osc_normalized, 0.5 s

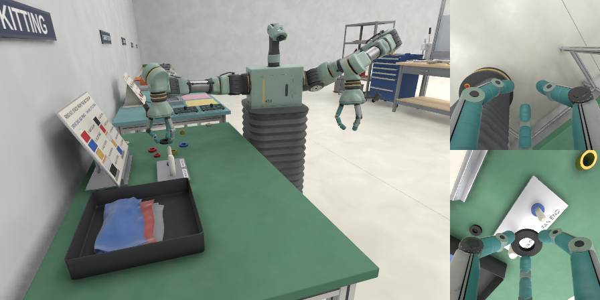R 488 -536 146, 0 0 -100, -29 96 0, 41, tips 0 -25 146, 26 16 146, -26 16 147. L 468 220 139, 17 0 -99, 99 0 17, 38, tips 0 27 146, 23 -13 146, -23 -13 146. Base. Camera 1505 -348 481, -93 4 -37, 6 100 -5

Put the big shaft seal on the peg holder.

[0.289, 0.099, -0.052, -0.003, 0.000, 0.012, 0.63, 0.000, 0.000, 0.000, 0.000, 0.000, 0.000, 0.000, 0.000, 0.000, 0.000, 0.000, 0.000, 0.000, 0.000, 0.000, 0.47, 0.000, 0.000, 0.000, 0.000, 0.000, 0.000, 0.000, 0.000, 0.000, 0.000, 0.000, 0.000]
